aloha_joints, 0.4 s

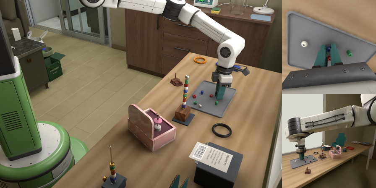R joints 6 79 105 60 -88 -71 139, 780 -368 779, 0 0 -100, -44 -90 0, 15. Torso joints 393. Base. Camera 60 -1052 1413, 36 75 -56, 90 -43 0
[0.097, 1.372, 1.837, 1.047, -1.528, -1.244, 2.418, 0.16, 0.393, 0.000, 0.000, 0.000]

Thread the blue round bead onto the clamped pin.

[0.086, 1.438, 1.832, 1.118, -1.565, -1.280, 2.373, 0.12, 0.394, 0.000, 0.000, 0.000]
